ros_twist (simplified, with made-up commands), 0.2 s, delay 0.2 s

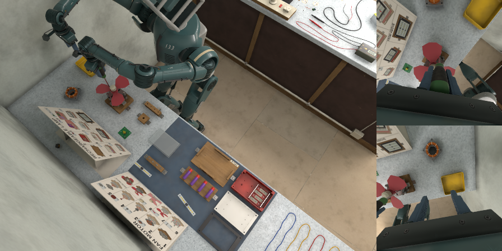R 472 -323 295, 1 0 -100, 18 -98 0, 56. L 434 -125 261, 0 1 -100, -88 -48 0, 29. Base. Camera 599 780 1422, -25 -31 -92, -77 64 0

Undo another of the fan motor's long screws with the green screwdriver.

right_twist: {linear: {x: 0.000, y: 0.000, z: 0.000}, angular: {x: 0.00, y: 0.00, z: 0.00}}
right_gripper: {position: 0.056}
left_twist: {linear: {x: 0.039, y: 0.028, z: 0.000}, angular: {x: 0.00, y: 0.01, z: -2.18}}
left_gripper: {position: 0.001}
cmd_vel: {linear: {x: 0.000, y: 0.000}, angular: {z: 0.00}}
